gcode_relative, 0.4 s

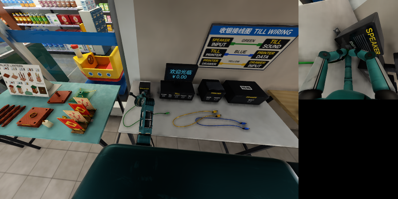R 126 -621 873, -6 -85 -53, -88 -20 42, 7, tips 0 -14 152, 9 5 150, -10 6 151. Base. Head -85 50. Camera 37 -77 1488, 6 -64 -77, -100 -9 0

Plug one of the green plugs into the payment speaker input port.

G91 G1 X-0.6 Y-4.3 Z-1.1 A0.0 B0.0 C0.0 S1.2
M100 (thumb) 0.0 1.0 0.5
M100 (index) -0.9 0.0 0.0
M100 (middle) 1.0 -0.2 -0.6
